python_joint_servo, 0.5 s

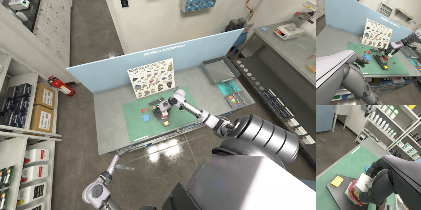R joints -11 25 105 56 -72 -60, 362 -302 140, 0 0 -100, 47 88 0, 43, tips 15 16 124, 23 73 125, 5 75 125, -12 43 56, -28 40 50. L joints -14 6 120 60 -90 8, 298 94 244, -50 -67 -55, -86 47 21, 96, tips 15 12 123, 26 -105 124, 5 -106 125, -16 -106 122, -40 -102 103. Torso joints 752. Base. Head -48 66. Camera 200 -44 962, 27 -30 -91, -74 -67 0
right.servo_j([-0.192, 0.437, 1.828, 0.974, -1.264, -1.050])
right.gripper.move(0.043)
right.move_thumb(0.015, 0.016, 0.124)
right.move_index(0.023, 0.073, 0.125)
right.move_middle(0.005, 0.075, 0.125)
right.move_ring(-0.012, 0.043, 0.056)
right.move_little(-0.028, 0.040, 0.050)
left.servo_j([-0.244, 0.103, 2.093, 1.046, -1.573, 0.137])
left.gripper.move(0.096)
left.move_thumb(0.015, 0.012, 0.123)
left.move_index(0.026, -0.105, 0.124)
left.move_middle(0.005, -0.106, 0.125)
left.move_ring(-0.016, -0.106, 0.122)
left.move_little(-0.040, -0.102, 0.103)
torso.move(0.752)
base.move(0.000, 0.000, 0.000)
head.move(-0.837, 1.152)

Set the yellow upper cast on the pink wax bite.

right.servo_j([-0.186, 0.429, 1.809, 0.986, -1.268, -1.090])
right.gripper.move(0.028)
right.move_thumb(0.017, 0.039, 0.119)
right.move_index(0.022, 0.062, 0.123)
right.move_middle(0.005, 0.063, 0.122)
right.move_little(-0.027, 0.040, 0.051)
left.servo_j([-0.244, 0.102, 2.093, 1.046, -1.573, 0.136])
